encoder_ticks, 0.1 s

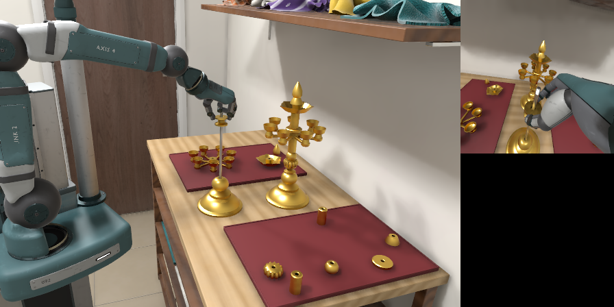R joints -79 -7 111 29 43, 122 509 297, -35 36 -87, 69 72 1, 19, tips 14 23 124, 15 69 125, 6 45 63. Torso joints 472. Base. Camera 901 -187 619, -67 63 -39, 68 73 3
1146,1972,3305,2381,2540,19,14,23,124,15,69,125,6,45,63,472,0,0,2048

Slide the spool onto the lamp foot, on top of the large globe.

1146,1992,3375,2292,2540,4,16,35,121,16,56,122,6,45,63,472,0,0,2048
